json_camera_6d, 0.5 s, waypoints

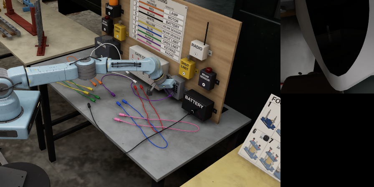R 157 1 1754, 53 74 40, 60 0 -80, 12. Base. Camera 1004, 5 -84 -55
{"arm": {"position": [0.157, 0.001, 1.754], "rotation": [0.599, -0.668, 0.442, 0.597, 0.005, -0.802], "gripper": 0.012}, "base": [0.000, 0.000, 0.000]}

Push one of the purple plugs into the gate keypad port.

{"arm": {"position": [0.157, 0.001, 1.754], "rotation": [0.599, -0.668, 0.442, 0.598, 0.005, -0.802], "gripper": 0.023}, "base": [0.000, 0.000, 0.000]}
